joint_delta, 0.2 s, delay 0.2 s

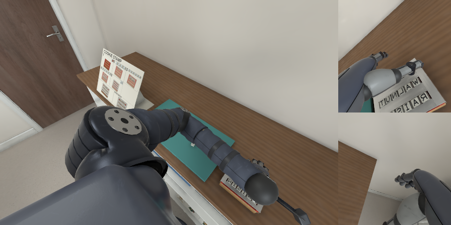R joints 114 52 -75 114 84 -97 61, 486 -199 471, 0 0 -100, 100 0 0, 96, tips 15 -12 123, 21 106 124, 4 106 125, -13 107 122, -28 104 102. L joints 49 24 -82 115 15 -102 95, 446 48 67, 0 0 -100, -97 -25 0, 72, tips 85 -54 100, 25 -136 105, 4 -146 108, -16 -135 106, -33 -116 94. Torso joints 821. Base. Head 59 47. Camera 91 68 652, 35 58 -73, 85 -52 0

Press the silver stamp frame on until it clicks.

L500500500500500500500452t475463483i495518512m500519509r498502500l494499497 B500500500 E500500
